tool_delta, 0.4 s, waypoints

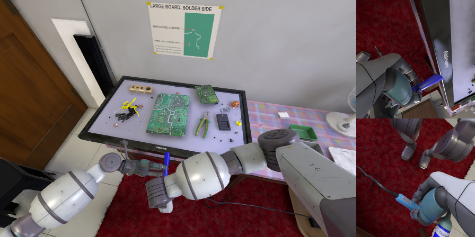R -40 804 160, 9 76 64, -11 65 -75, 13, tips 19 42 153, 31 74 154, 6 76 155. L -71 710 241, 100 -1 -5, -1 -100 -3, 19, tips 22 -39 153, 30 -80 155, 6 -78 154. Base. Head 0 52. Camera 1323, 0 78 62, 100 0 0

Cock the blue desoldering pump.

R499496502500500500487t503529489i499481493m500489495 L501500500501501499485t501486496i500508498m500506498 B500500500
